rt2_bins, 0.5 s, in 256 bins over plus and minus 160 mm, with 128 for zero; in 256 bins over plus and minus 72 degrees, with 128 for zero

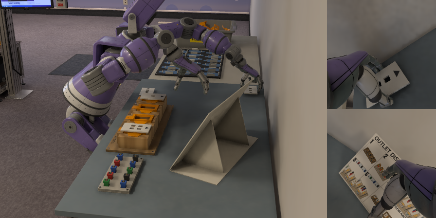R 431 -360 248, 0 0 -100, 100 0 0, 96, tips 15 -12 123, 21 106 124, 4 106 125, -13 107 122. L 675 311 17, 0 0 -100, -100 -4 0, 72, tips 15 -2 125, 24 -89 125, 6 -90 125, -10 -40 66. Base. Camera 624 -1955 843, -17 90 -39, 98 18 0

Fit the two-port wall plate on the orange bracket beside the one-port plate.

0 128 128 128 128 128 128 0 128 128 128 128 128 128 128 128 128 128 128 128 128 128 128 128 128 128 112 128 127 128 128 129 128 128 130 128 128 128 128 128 128 128
